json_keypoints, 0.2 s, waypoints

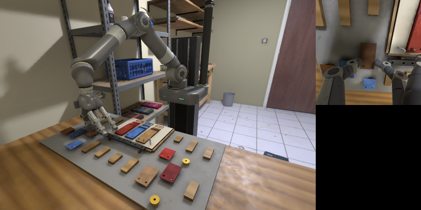R 633 -175 56, 0 0 -100, -1 100 0, 35, tips 0 -30 176, 30 125 157, 0 28 178, -30 125 157. Base. Camera 1014 457 408, -79 -51 -35, -53 85 -3
{"arm": {"points": [632.7, -175.0, 176.0, 633.0, -202.9, 56.1, 632.4, -147.9, 55.9], "thumb": [0.0, -30.5, 176.2], "index": [30.3, 124.7, 156.9], "middle": [0.0, 27.8, 178.3], "ring": [-30.3, 124.6, 156.9]}, "base": [0.0, 0.0, 0.000]}

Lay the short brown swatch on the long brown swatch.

{"arm": {"points": [631.8, -174.4, 172.9, 632.3, -202.5, 53.0, 631.6, -147.3, 52.8], "thumb": [0.0, -30.6, 176.1], "index": [30.3, 123.9, 157.4], "middle": [0.0, 28.0, 178.2], "ring": [-30.3, 124.2, 157.3]}, "base": [0.2, 0.0, 0.000]}
